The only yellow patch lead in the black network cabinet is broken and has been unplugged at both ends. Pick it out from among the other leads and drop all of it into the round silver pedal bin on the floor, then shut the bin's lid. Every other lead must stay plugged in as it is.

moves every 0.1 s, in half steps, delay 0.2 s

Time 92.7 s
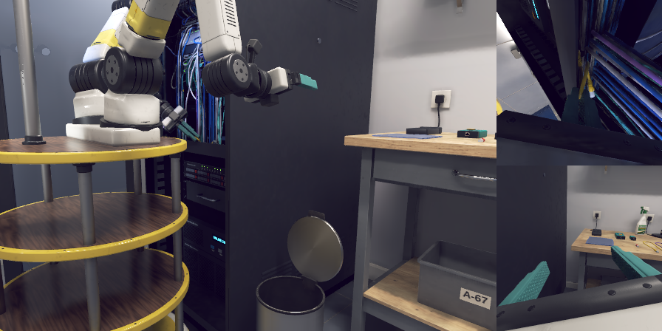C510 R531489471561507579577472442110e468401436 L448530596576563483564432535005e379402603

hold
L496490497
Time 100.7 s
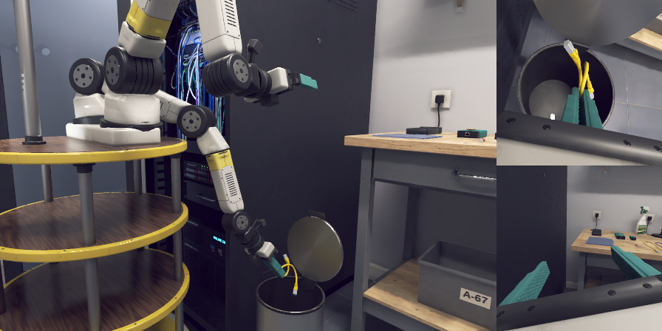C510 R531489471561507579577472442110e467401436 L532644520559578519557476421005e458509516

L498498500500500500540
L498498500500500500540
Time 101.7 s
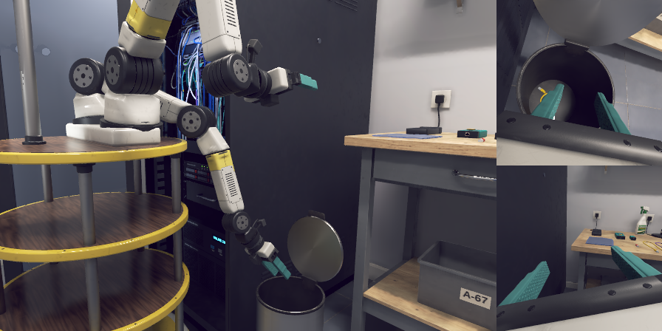C510 R531489471561507579577472442110e467401436 L532644520559578520557476421056e458510516

hold
hold
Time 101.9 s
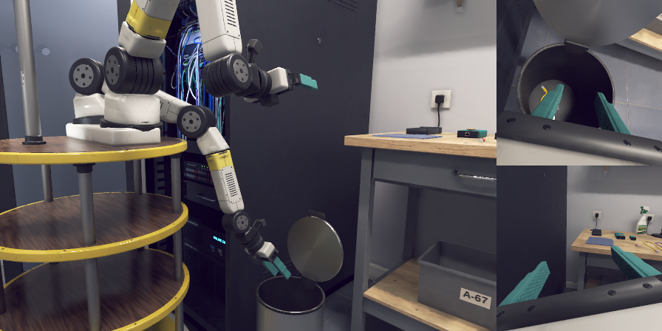C510 R531489471561507579577472442110e467401436 L532644520559578520557476421056e458510516

L499486496
L498472489
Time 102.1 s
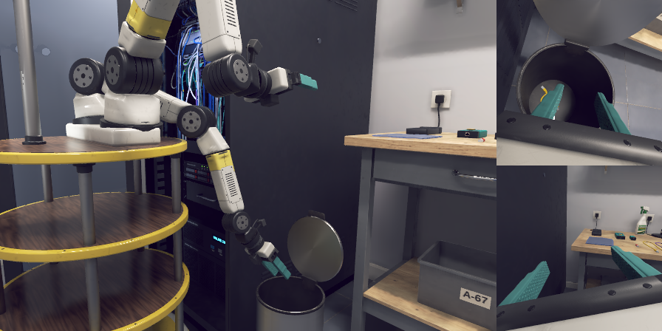C510 R531489471561507579577472442110e467401436 L532644520559578520557476421056e458510516

L499450482496502497500
L499432475494502497503
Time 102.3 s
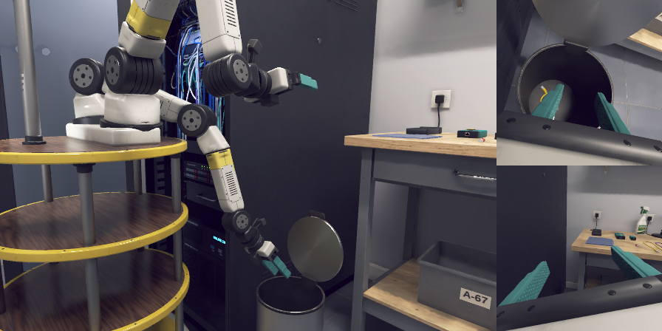C510 R531489471561507579577472442110e467401436 L532642519559578520557476421056e459509516

L499414471494500499500
L500406465494500499505
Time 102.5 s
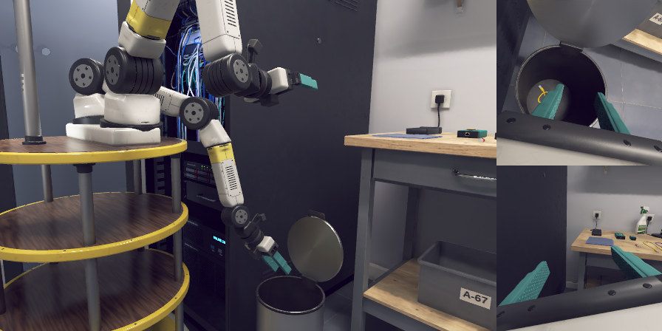C510 R531489471561507579577472442110e467401436 L532636517560578518556474421056e460503515

L501402464494502497500
L499402463494502497507
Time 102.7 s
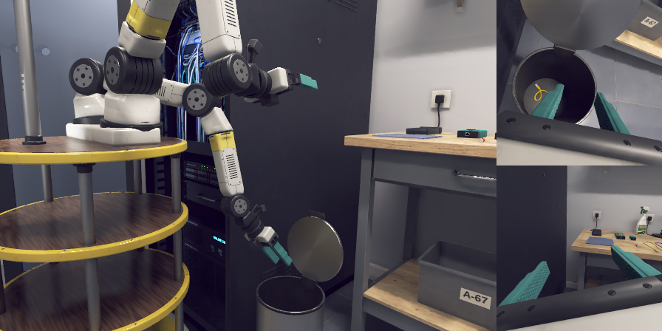C510 R531489471561507579577472443110e467401436 L532629514561578516556473422056e463493515

L498400465494502497500
L499402463493502497500
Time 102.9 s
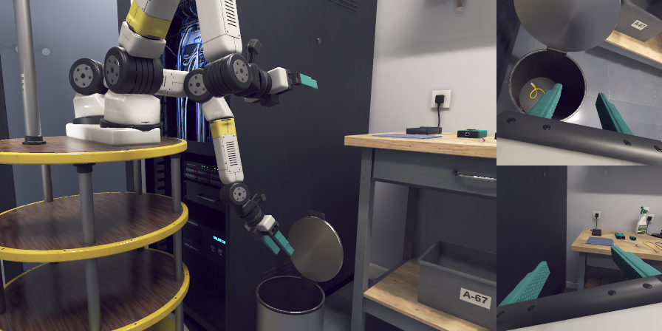C510 R531489471561507579577472443110e467401436 L532616509562577514555470422063e464483515

L496402467492502499500
L492400468492502499504
